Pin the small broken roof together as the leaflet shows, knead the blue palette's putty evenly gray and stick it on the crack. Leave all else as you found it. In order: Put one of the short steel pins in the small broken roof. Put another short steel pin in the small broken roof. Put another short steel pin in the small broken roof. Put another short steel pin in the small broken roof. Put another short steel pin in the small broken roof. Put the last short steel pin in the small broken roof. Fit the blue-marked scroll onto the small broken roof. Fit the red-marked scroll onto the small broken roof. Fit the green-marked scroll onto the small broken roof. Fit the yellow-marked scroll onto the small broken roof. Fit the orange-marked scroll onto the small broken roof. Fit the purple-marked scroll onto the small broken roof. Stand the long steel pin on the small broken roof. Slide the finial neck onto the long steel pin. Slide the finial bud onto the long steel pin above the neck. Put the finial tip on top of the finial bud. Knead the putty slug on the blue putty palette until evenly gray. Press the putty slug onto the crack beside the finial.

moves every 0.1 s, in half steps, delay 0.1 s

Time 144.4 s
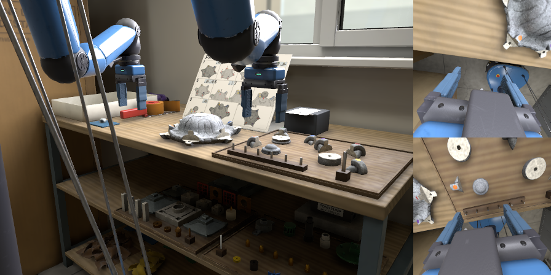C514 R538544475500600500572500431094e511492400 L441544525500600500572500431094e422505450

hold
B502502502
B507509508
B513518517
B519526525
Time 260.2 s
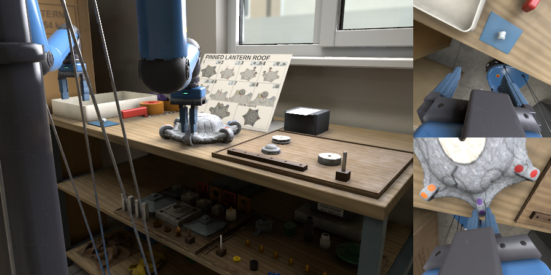C514 R488559504500600500596500472017e481508425 L379544572500600500590500456094e383505495

hold
hold
hold
hold
R504484496500502500500
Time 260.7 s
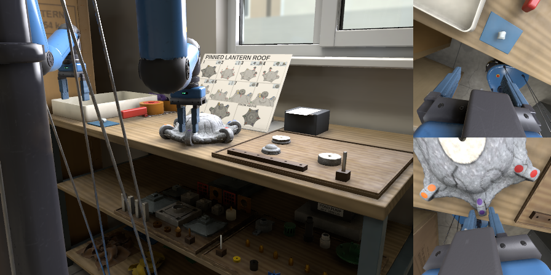C514 R488559504500600500596500472030e481508425 L379544572500600500590500456094e383505495

R511472491500506500500
R535476471500518500500
R559484451500532500500
R574488438500540500500
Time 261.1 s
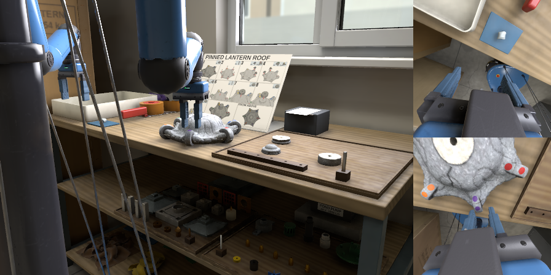C514 R491555501500600500594500466030e481508423 L379544573500600500590500456094e383505495

R580490433500542500500
R580492431500542498500
R580492431500544498500
R580492433498544498500
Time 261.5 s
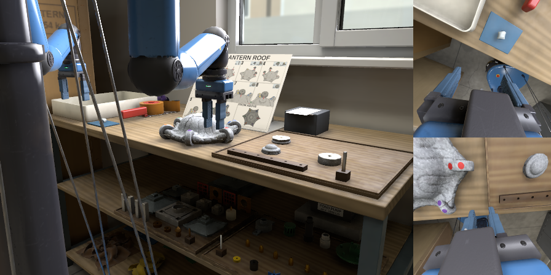C514 R508553487500600500578501438030e477508414 L379544572500600500590500456094e383505495

R582492433498544498500
R582492433500544500500
R582492433500542500500
R584492431498542498500
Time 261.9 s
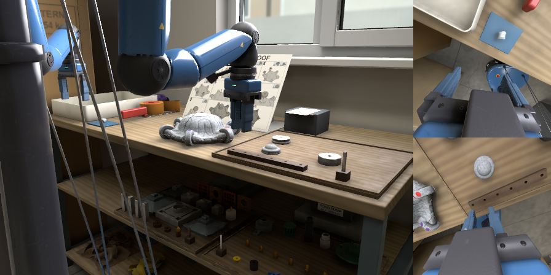C514 R526551472499600501553501415030e472507414 L379544572500600500590500456094e383505495

R584492431498544498500
R582492433498544498500
R582492433498544500497
R584492431498544500497
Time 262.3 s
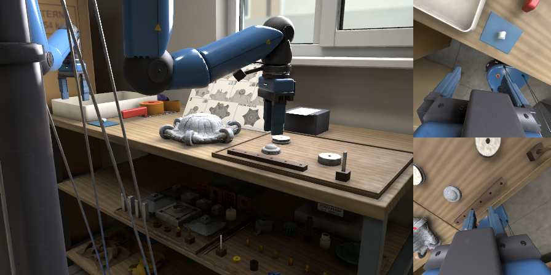C514 R546549455500600501519501402030e477508421 L379544572500600500590500456094e383505495

R584492431498544500500
R582490433498544498500
R582490433498542498500
R574494440498538500500
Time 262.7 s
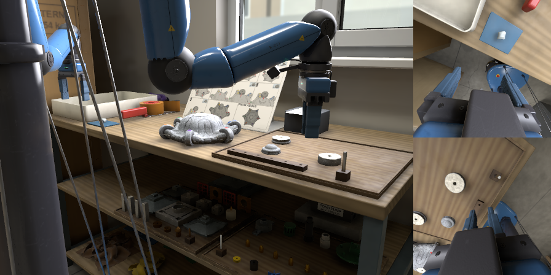C514 R562547441500600501489501401027e486508424 L379544572500600500590500456094e383505495

R561500451498532500500
R539512469498520500500
R517520485500508498500
R506514497500502498500
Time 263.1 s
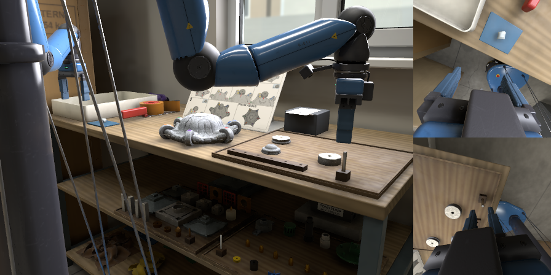C514 R576548430499600500465500406027e498506424 L379544572500600500590500456094e383505495

R500504500
hold
hold
hold
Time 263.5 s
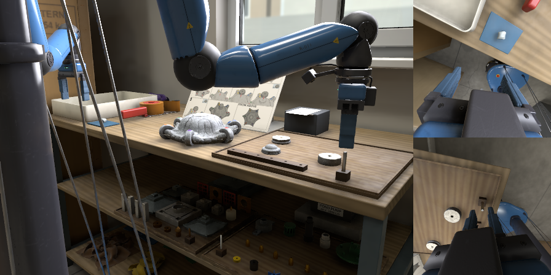C514 R576550430500600500465500406027e498506424 L379544572500600500590500456094e383505495

R500512500500500500497
R500524500500500500493
R500532500
R500536500500500500491
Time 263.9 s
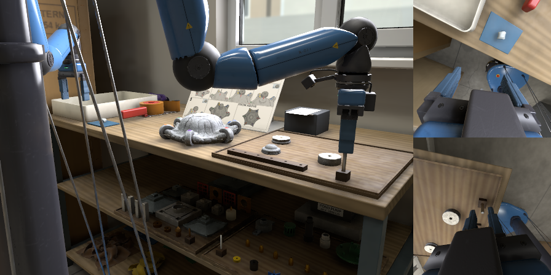C514 R576553430500600500465500406027e497507424 L379544572500600500590500456094e383505495

R500532500
R500526498
R500514498
R500504500
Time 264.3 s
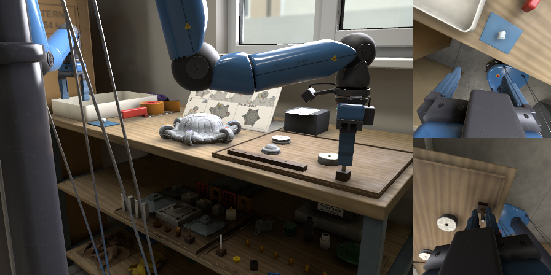C514 R576560430500600500465500406018e496507424 L379544572500600500590500456094e383505495

hold
R498500500500500500482
hold
R500498500
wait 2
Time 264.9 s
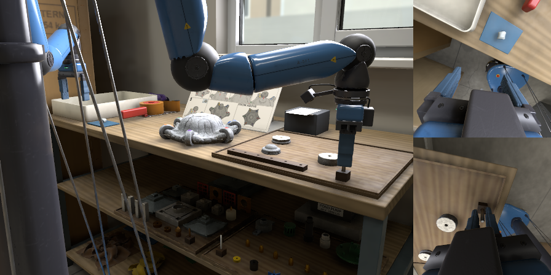C514 R576560430500600500465500406013e496507424 L379544572500600500590500456094e383505495

R500500500
hold
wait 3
R500484500
R500468500
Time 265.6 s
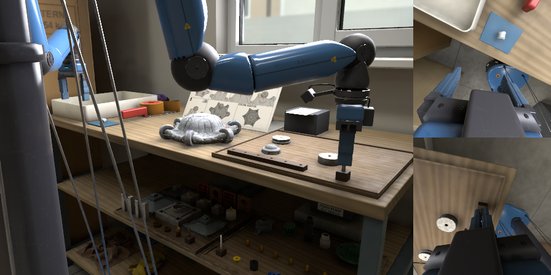C514 R576560430500600500465500406007e496507424 L379544572500600500590500456094e383505495

R498456502
R493454507
R477464530500498500500
R459478553
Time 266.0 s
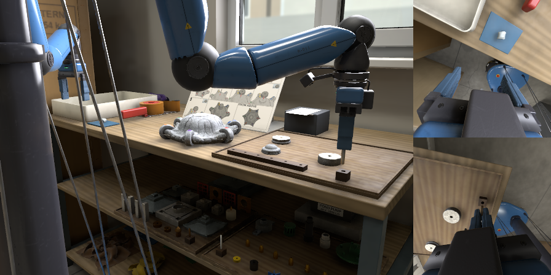C514 R575550432500600500465500406007e497507424 L379544572500600500590500456094e383505495

R444486569500496500500
R437488581
R434490585500496500500
R435490583502494502500
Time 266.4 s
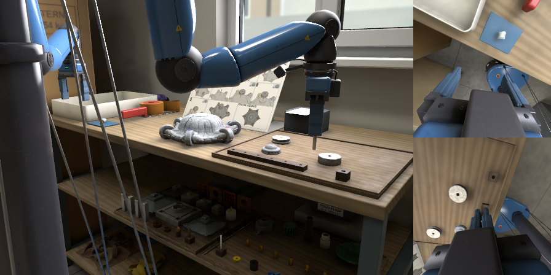C514 R562547448501600499468500405007e489508425 L379544573500600500590500456094e383505495

R435490583502496502500
R436490585502496500500
R436490585502496500500
R434490585502496502500
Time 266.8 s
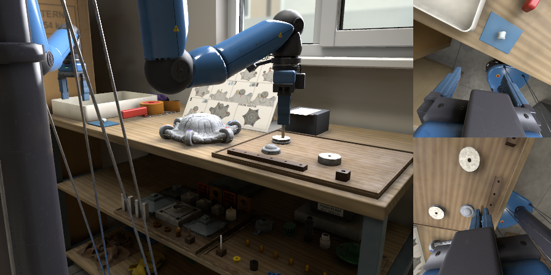C514 R548545467501600500471500404007e483508424 L379544572500600500590500456094e383505495

R434490585500496502500
R434490585500496500500
R434490585502494500500
R436490585
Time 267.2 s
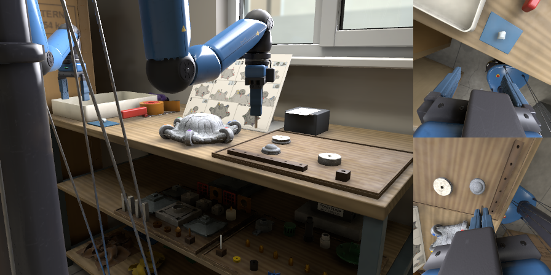C514 R533543485501600499475499403007e484508426 L379544572500600500590500456094e383505495

R436490587502496502500
R436490587502496500500
R436490585502496500500
R434488587502496502500
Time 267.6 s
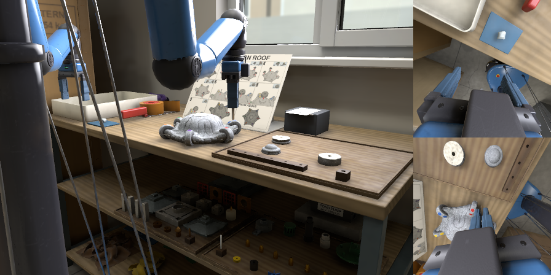C514 R519540504501600500478500403007e486507434 L379544572500600500590500456094e383505495

R434488587502496502500
R436488585500494502500
R439490579
R443490573500496500500
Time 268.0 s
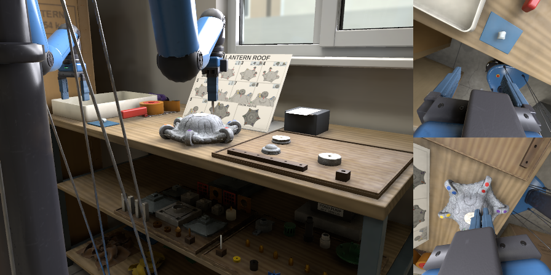C514 R504538523500600500481500402007e487505447 L379544572500600500590500456094e383505495

R459492555
R475494534
R488496517
hold
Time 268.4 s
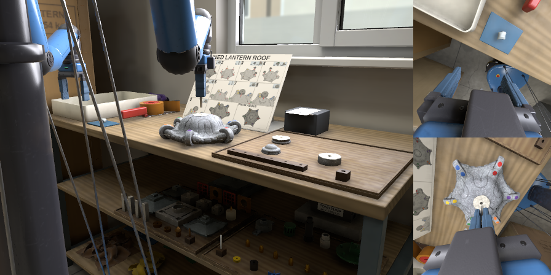C514 R496537534501600500483500401007e485501457 L379544573500600500590500456094e383505495

R500500500
hold
hold
hold
R500510498
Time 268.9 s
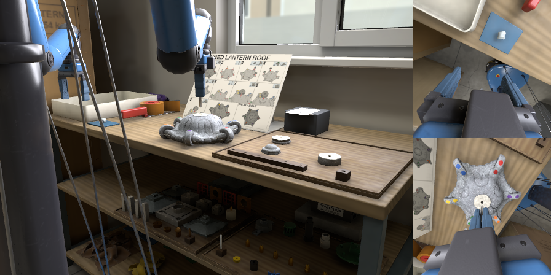C514 R496537534500600500483500401007e485501458 L379544573500600500590500456094e383505495

R500520498
R502524498
R502522500
R500518500
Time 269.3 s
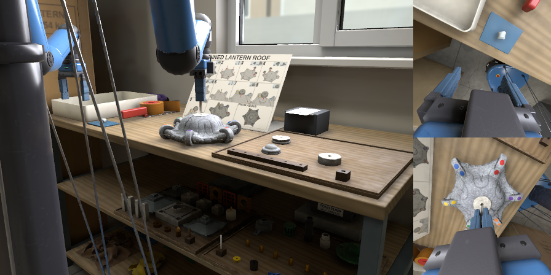C514 R496541534500600500483500401007e485501457 L379544572500600500590500456094e383505495

R498514500
hold
R500502500
hold
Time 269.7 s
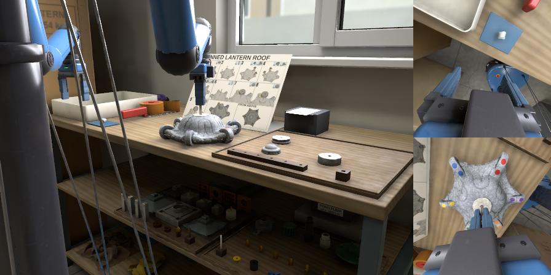C514 R496544534500600500483500401007e485502456 L379544572500600500590500456094e383505495

hold
R500508500
R500516500
R500518498
R500516498500498500517
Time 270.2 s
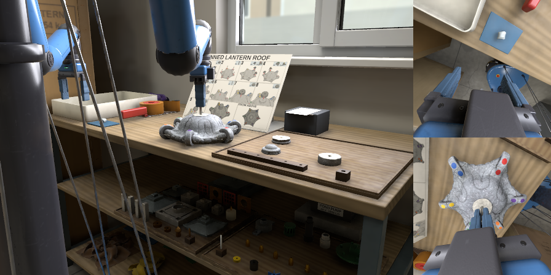C514 R496546534500600500483500401007e485502456 L379544572500600500590500456094e383505495

R500510500
hold
hold
hold
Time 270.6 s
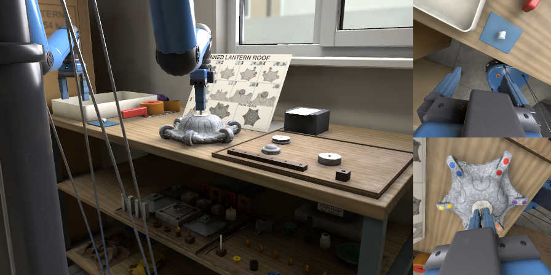C514 R496548534500600500484500401024e485502456 L379544572500600500590500456094e383505495

hold
R500496500
R500482500
R500464498
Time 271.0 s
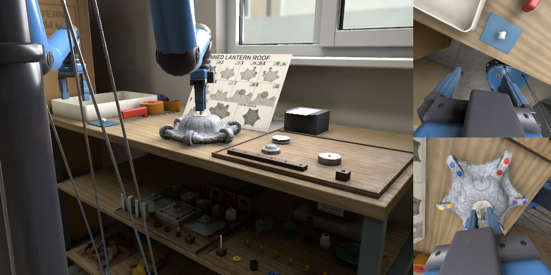C514 R496548534500600500484500401024e485502456 L379544573500600500590500456094e383505495

R506450497500502500503
R517448493500502500518
R546470480500504500500
R577498467500508500529
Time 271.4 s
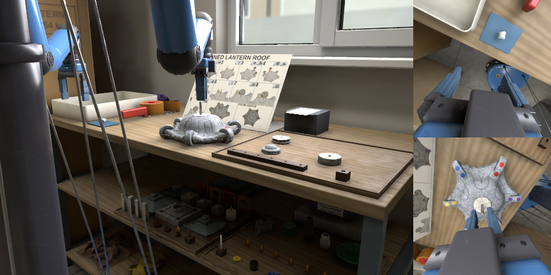C514 R498538533500600500483500401024e486501457 L379544573500600500590500456094e383505495

R594518458500510502500
R596526458500510500519
R594534458500510500500
R592538460500510500508
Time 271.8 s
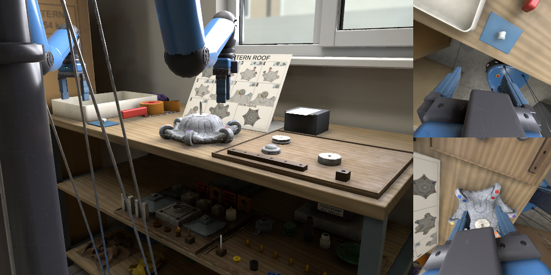C514 R517540525500600500476500403061e491503452 L379544572500600500590500456094e383505495

R592540460500510498500
R594540460500510498508
R594540460498510498500
R592538462498510498506
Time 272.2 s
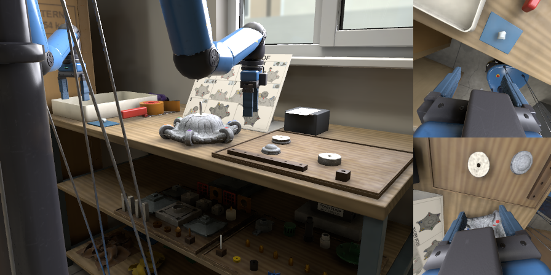C514 R538549516499600500468500405077e496503448 L379544573500600500590500456094e383505495

R579536465500508498500
R565534472500506500500
R540532483500504500500
R517528493
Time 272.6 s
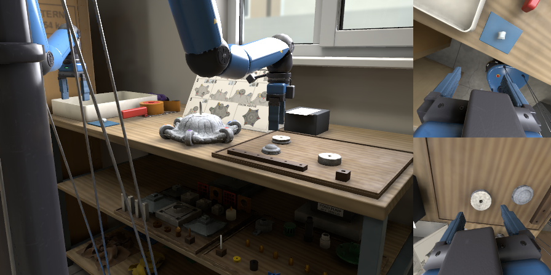C514 R556558508499600500463499407083e503502448 L379544572500600500590500456094e383505495

R502516498
hold
hold
hold
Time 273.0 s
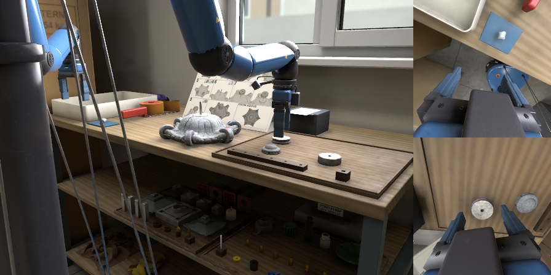C514 R558562507500600500462500408083e504501448 L379544573500600500590500456094e383505495

R500500500
hold
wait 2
R500512500500500500496
R500526500
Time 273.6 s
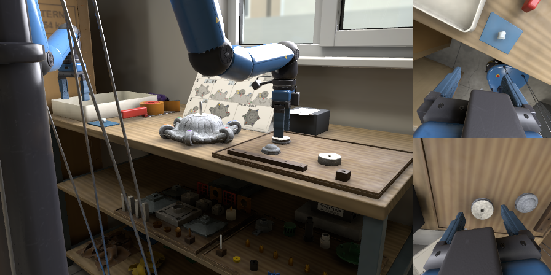C514 R558562507500600500462500408083e504501448 L379544572500600500590500456094e383505495

R500530498
R500526500
R500514500500500498496
hold
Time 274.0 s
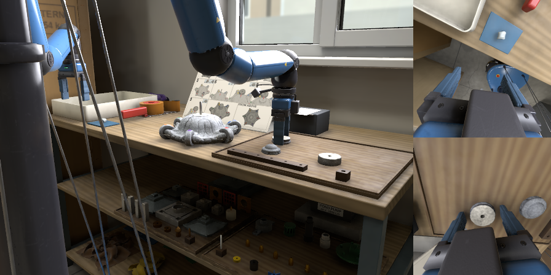C514 R558568507500600500462500408075e504501448 L379544573500600500590500456094e383505495

hold
R500500500502500500496
hold
R500500498500500500496
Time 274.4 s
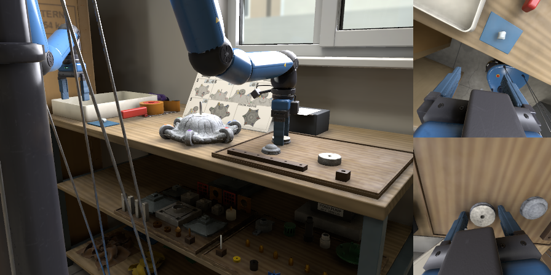C514 R558569507500600500462501408071e504501448 L379544572500600500590500456094e383505495

hold
R500500500500500500496
hold
R500498500500500500496
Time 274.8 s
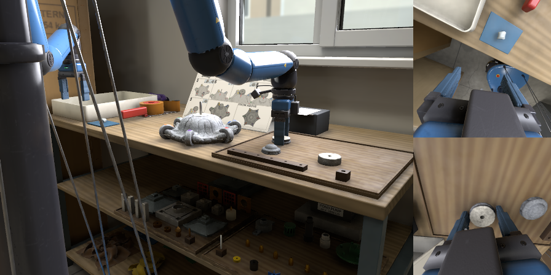C514 R558569507500600500462500408063e504501448 L379544572500600500590500456094e383505495

hold
hold
hold
R498482500
R494464503
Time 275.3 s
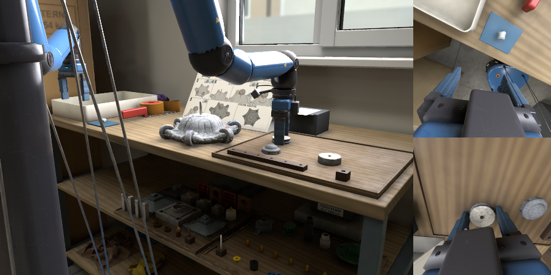C514 R558568507500600500462500408063e504501448 L379544573500600500590500456094e383505495

R469456513
R444454523
R423454533
R410456538
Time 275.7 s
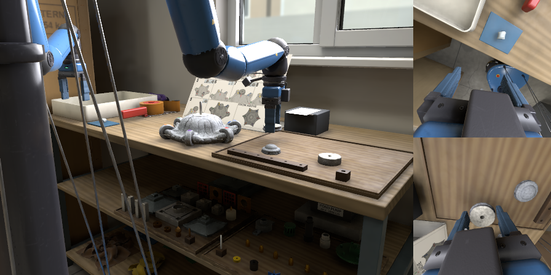C514 R549558511501600500462501408063e500502447 L379544572500600500590500456094e383505495

R406456540
R406456542
R406458542
R408458540
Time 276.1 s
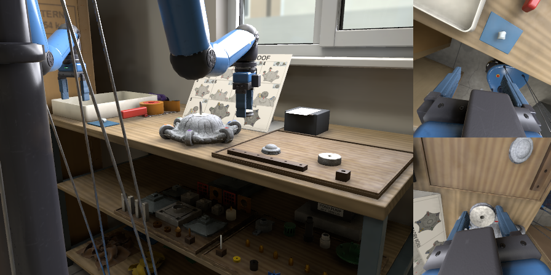C514 R528549520501600500462501408063e494503448 L379544573500600500590500456094e383505495

R410460538
R418464537
R439472529
R460480517
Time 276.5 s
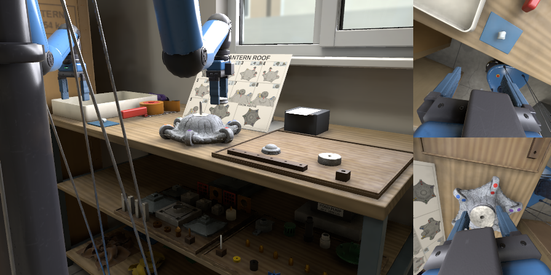C514 R508540529501600500462500408063e489502454 L379544573500600500590500456094e383505495

R481490506
hold
hold
hold
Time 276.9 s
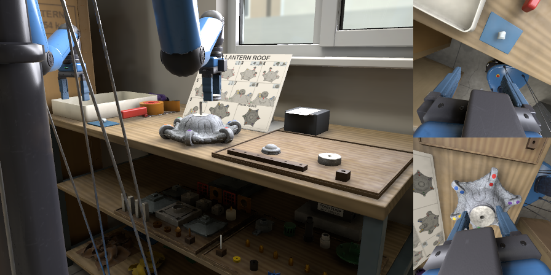C514 R506539530500600500462500408063e488502455 L379544572500600500590500456094e383505495

hold
R485500507
R469500513
R458500516
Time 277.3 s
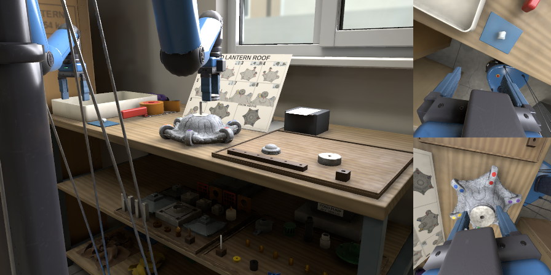C514 R502539531500600500462500408063e487502456 L379544572500600500590500456094e383505495

R458500516
R473504510
R490510503
R496512500
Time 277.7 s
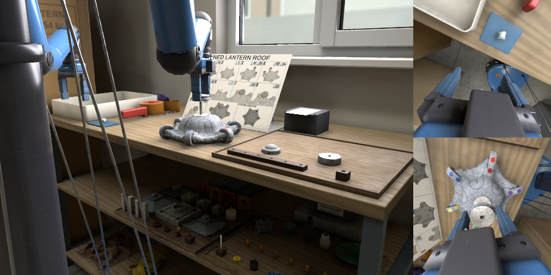C514 R496540534501600500462500408063e485501457 L379544573500600500590500456094e383505495

R500514500
R500520500
R500526500
R500530500
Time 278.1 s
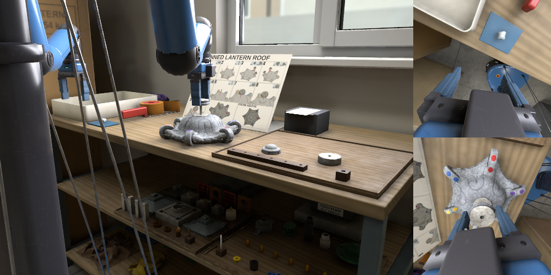C514 R496544534500600500462500408063e485502456 L379544572500600500590500456094e383505495

R500530500
R500528498
R500524498
R500514500
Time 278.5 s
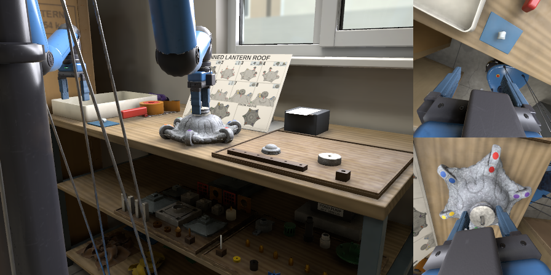C514 R496551534500600500462500408063e485502455 L379544573500600500590500456094e383505495

hold
hold
R500500500500500500514
hold
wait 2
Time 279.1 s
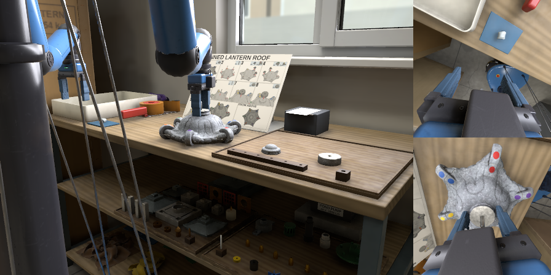C514 R496552534500600500462500408063e485502455 L379544572500600500590500456094e383505495

hold
hold
R500490500
R500474500
